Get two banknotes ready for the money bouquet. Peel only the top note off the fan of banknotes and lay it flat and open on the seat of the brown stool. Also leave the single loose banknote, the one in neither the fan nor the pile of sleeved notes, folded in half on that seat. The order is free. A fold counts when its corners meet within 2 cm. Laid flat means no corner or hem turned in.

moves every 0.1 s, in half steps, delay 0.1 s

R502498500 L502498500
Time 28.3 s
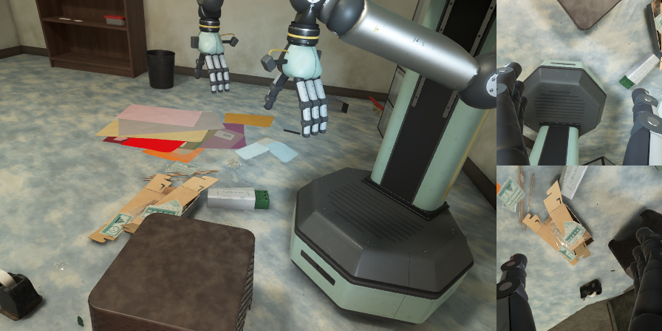C532 R470578492500600500557500418126t500425645i523574647m500574647r477574647e513480545 L523567404500600500442500582126t500576645i523426647m500426647r477426647e607536385

R495490491500496500500t500503500i500496500m500496500r500496500 L497504482497500507500
R484480476500490500500t500507500i500493500m500493500r500493500e483508480 L492512457492498517500
R474472461500484500500t500510500i500490500m500490500r500490500e473506470 L488520435490496526500
R469466454500480500500t500510500i500490500m500490500r500490500e468506462 L484522421489496532500
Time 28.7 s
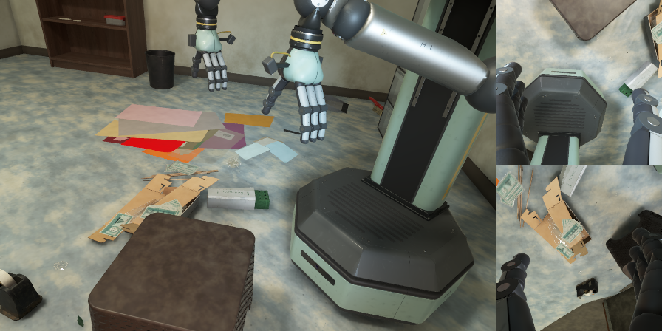C532 R466574487500600500563500422117t500431646i523566647m500566647r477566647e510481542 L521569396489599495441497581126t500576645i523426647m500426647r477426647e612537380

R467464452500480500500t500509499i500490499m500490499r500490499e466504459 L484518417487496534500
R465466453500480500500t500507499i500490499m500490499r500490499e461498455 L488514419485498535500
R465466453500480500500t500506500i500490500m500490500r500490500e459482456 L488504421485500535500
R467464452500478500500t500506500i500489500m500489500r500489500e459472456 L491496423485502535500
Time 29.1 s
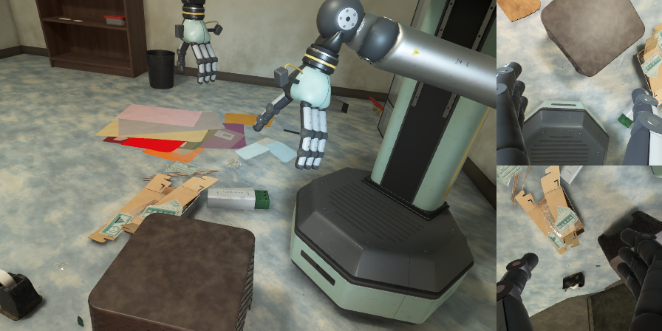C532 R458567476500600500574500433095t500440645i523553646m500553646r477553646e501480532 L517572378464592485442491581126t500576645i523426647m500426647r477426647e624539370

R467462452500478500500t500508500i500489500m500489500r500489500e458468452 L495490428485504533500
R467464452500480500500t500509500i500488500m500488500r500488500e463466453 L498484434485504533500
R465464453500480502500t500509500i500488500m500488500r500488500e464468449 L499476437485506535500
R464464451500480502500t500509500i500488500m500488500r500488500e465472444 L501470441485508535500
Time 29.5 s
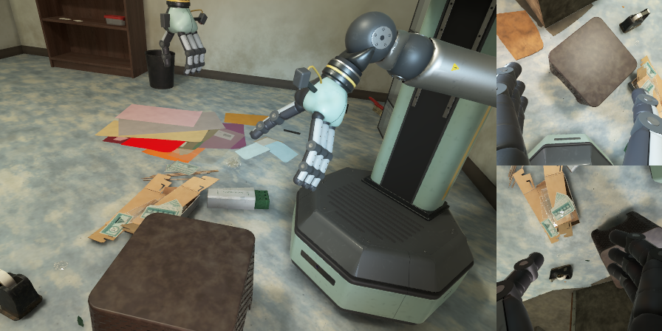C532 R451560467500600500583500445076t500447645i523542647m500542647r477542647e495474525 L515569364445580477446487583126t500576645i523426647m500426647r477426647e633538365

R465464453500480500500t500510500i500488500m500488500r500488500e470470446 L502464447485510533500
R467464454500480500500t500510500i500488500m500488500r500488500e472470446 L505458453485512533500e554486470
R472470462500482502500t500510500i500488500m500488500r500488500e479474453 L508454460485512533500e556480465
R479478471500486502500t500510500i500495500m500495500r500495500e484480462 L511450468484514531500e554478466
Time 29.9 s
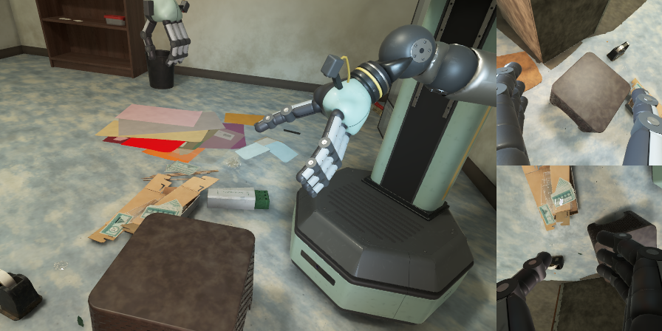C532 R443552456500600500591500459049t500459645i523526647m500526647r477526647e487466512 L515559352423559474458485590126t500576645i523426647m500426647r477426647e649535358

R489486483t500511500i500495500m500495500r500495500 L513446480486516530500
R497492492500498500500t500512499 L516444485486518530500
Rt500512499i500498500m500498500r500498500 L519442491486520528500
Rt500503499i500498500m500498500r500498500 L520442497488522526500
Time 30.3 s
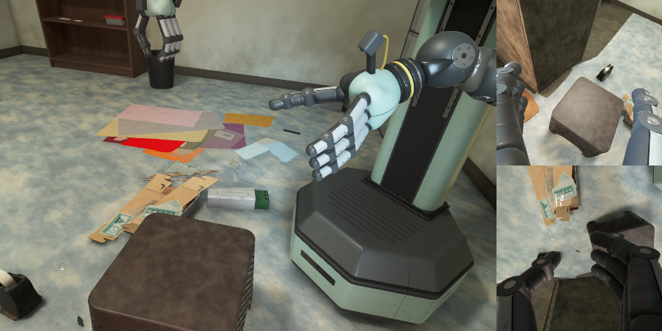C532 R441551454500600500593500462034t500470645i523521647m500521647r477521647e486464509 L518549349411541479472487595126t500576645i523426647m500426647r477426647e658531352

Rt500505498i500496499m500496499r500496499 L523440507490524528500
Rt500502500i500501500m500501500r500501500 L526440512490524528500
Rt500501500i500501500m500501500r500501500 L529440518490524526500e539458462
Rt500504500i500499500m500499500r500499500 L532442524491526524500
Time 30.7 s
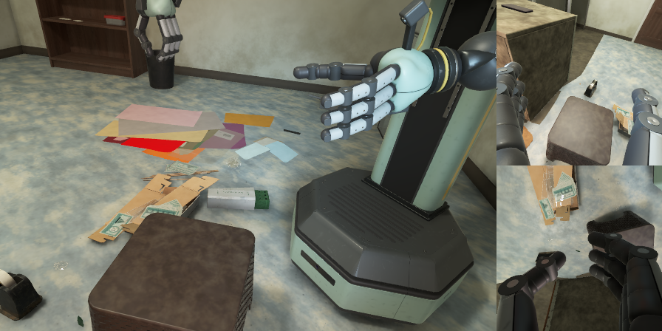C532 R441551454500600500593500462028t500475644i523520646m500520646r477520646e486464509 L523535351402521494492492599126t500576645i523426647m500426647r477426647e668524345

Rt500500501i500501500m500501500r500501500 L532442528493528521500
L535444531493528521500
Rt500504500i500499500m500499500r500499500 L531452530495524519500
Rt500501500i500501500m500501500r500501500 L524464523496518515500
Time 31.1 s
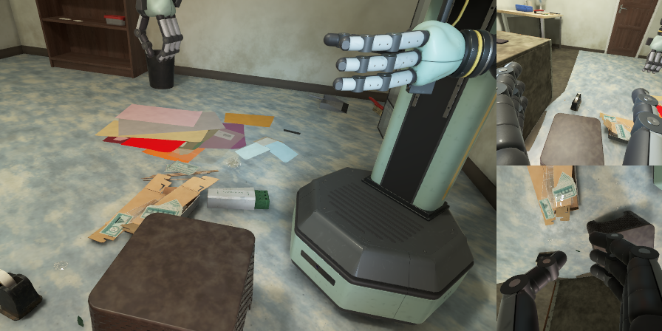C532 R441551454500600500593500462028t500475645i523521646m500521646r477521646e486464509 L530523358401505513513498599126t500576645i523426647m500426647r477426647e676513337

Rt500503499i500499500m500499500r500499500 L514478514497510508500
Rt500501500i500501500m500501500r500501500 L507490505
hold
hold
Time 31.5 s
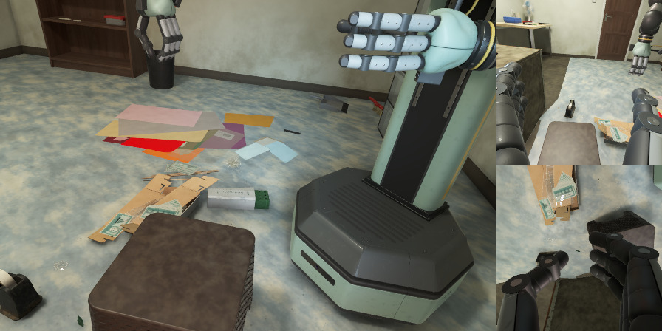C532 R441551454500600500593500462025t500478645i523521646m500521646r477521646e486464509 L532519360402501519519500598126t500576645i523426647m500426647r477426647e678510334

Rt500499500
hold
R502496500 L502498502
R504496499
L502498500
hold
L502498500
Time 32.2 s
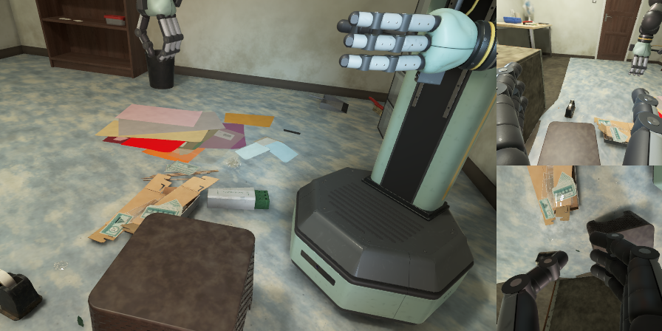C532 R441550454500600500593500462026t500477645i523521646m500521646r477521646e486464509 L532518360402501519519500598126t500576645i523426647m500426647r477426647e678510334

hold
R502500502 L502500500
R502504502e500506498 L502506500e497506496
R500512500e500512498 L502512502e497514496
R500518500e499520496 L502518502e498522498
R502524500e500528498 L502524500e498526500
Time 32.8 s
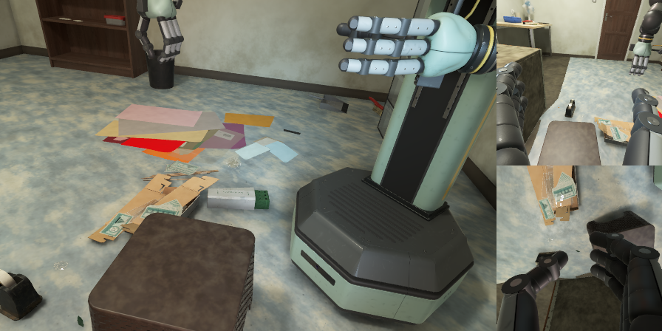C532 R441553454500600500593500462026t500477645i523521646m500521646r477521646e486467509 L532521361402501519519500598126t500576645i523426647m500426647r477426647e678512334

R502530500e500534498 L502530500e498532500
R502536500e500538498 L502536500e498540500
R502540500e500542498 L502542500e498544500
R502546502e500546498 L502548502e498546502
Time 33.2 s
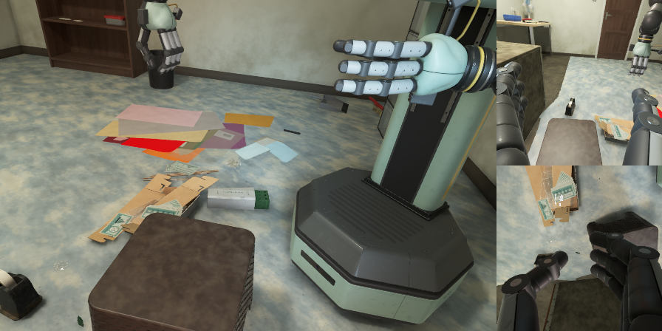C532 R441559454500600500593500462026t500477645i523521646m500521646r477521646e486473509 L532527360402501519519500598126t500576645i523426647m500426647r477426647e678518334

R502548502e499546496 L502548502e498546502
R500546500e499544496 L500544500e498546502
R500542500e499544496 L500542500e498544500
R502538500e500542498 L502540500e498542500
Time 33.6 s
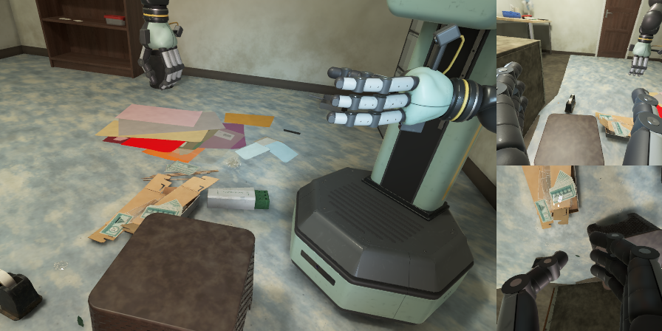C532 R441570454500600500593500462026t500477645i523521646m500521646r477521646e486483509 L532538360402501519519500598126t500576645i523426647m500426647r477426647e678528335

R502538500e500542498 L502540500e500540500
R502536500e500540498 L502536500e498538498
R502538500e500540498 L502538502e498540498
R502538500e500540498 L502540502e498542500
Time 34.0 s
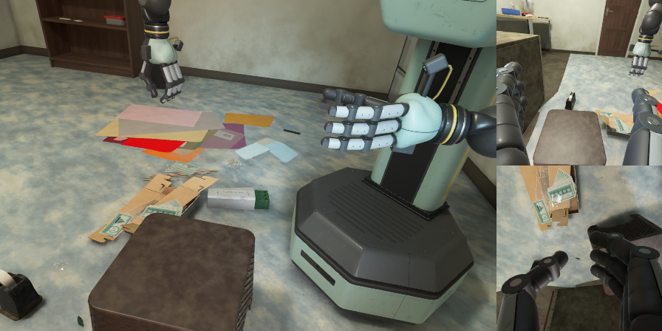C532 R441579454500600500593500462026t500477645i523521646m500521646r477521646e486492509 L532547360402500519519500598126t500576645i523426647m500426647r477426647e678537335

R500538502e500540498 L502540500e498542500
R500536502e500540498 L502536500e498540500
R502536500e500540498 L502536500e498540500
R502538500e500542498 L500540500e498542500
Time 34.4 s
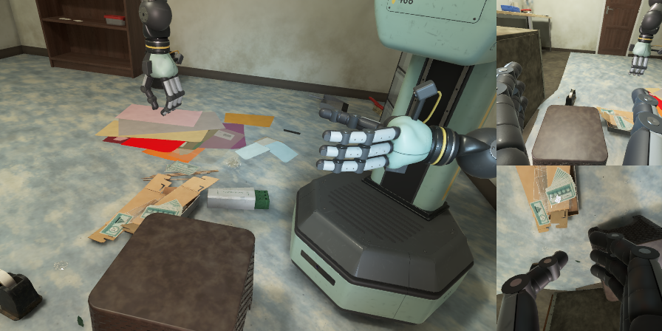C532 R441589454500600500593500462026t500477645i523521646m500521646r477521646e486503509 L533557361402501519519500598126t500576645i523426647m500426647r477426647e678548335

R500540500e500542498 L500540500e498542500
R500538500e500540498 L502538500e498540500
R502536500e500540498 L502538500e500540500
R502536500e500540498 L502538500e498540498
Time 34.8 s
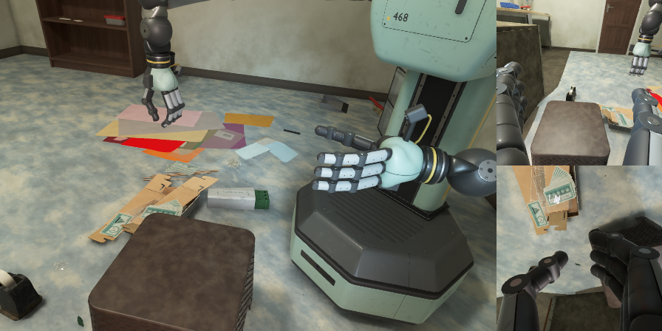C532 R441597454500600500593500462026t500477645i523521646m500521646r477521646e486509509 L532565360402501519519500598126t500576645i523426647m500426647r477426647e678554335

R502538500e500540498 L500538500e498542498
R500540500e500542498 L500542502e498544500
R500540500e500542498 L502540502e500542500
R502538502e500542498 L502538500e500542500
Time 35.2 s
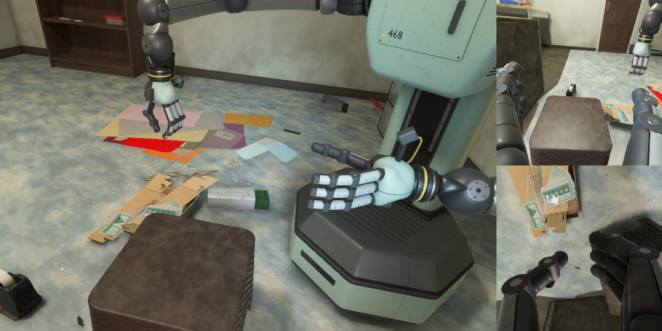C532 R441606454500600500593500462026t500477645i523521646m500521646r477521646e486518508 L532574361402501519519500598126t500576645i523426647m500426647r477426647e678563335

R502540500e500542498 L502540500e498542500
R500538500e500542498 L502538500e498542500
R500540500e500542498 L500540500e498542500
R502536500e500540500 L500538500e498540500
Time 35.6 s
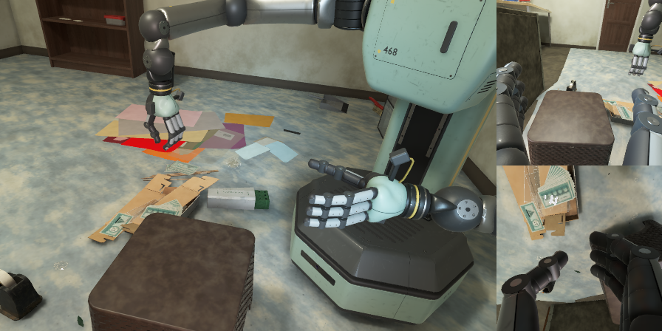C532 R441615454500600500593500462026t500477645i523521646m500521646r477521646e486527508 L533583360402501519519500598126t500576645i523426647m500426647r477426647e678573335

R502536502e500538500 L502536502e500540500
R500536502e500540498 L502536500e500540498
R500538500e500542498 L502540500e498542498
R502542500e500544498 L500542500e498544500
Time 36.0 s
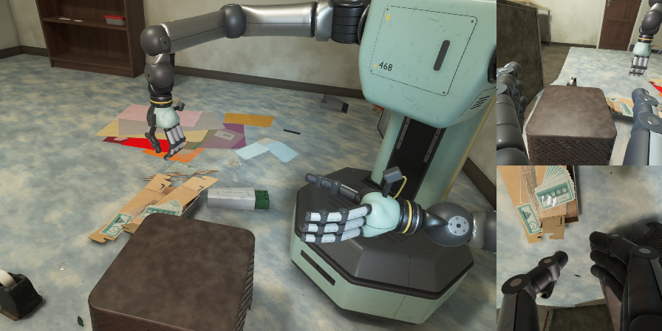C532 R441624454500600500593500462026t500477645i523521646m500521646r477521646e486538509 L533592360402501519519500598126t500576645i523426647m500426647r477426647e678584334

R502540500e500542498 L500540502e498542500
R500540500e500542498 L502540500e498542500
R500542500e500544498 L502542500e500544500
R502542500e500544498 L500542500e498544500
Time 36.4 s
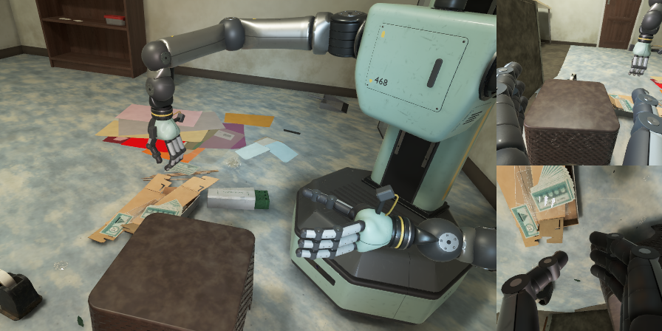C532 R441633454500600500593500462026t500477645i523521646m500521646r477521646e486545508 L533601361402501519519500598126t500576645i523426647m500426647r477426647e678590334

R502536500e500540498 L500538500e498540500
R500536500e500540498 L502538500e500540500
R500538500e500542498 L502538500e500542500
R500536500e500542500 L500536500e500542498
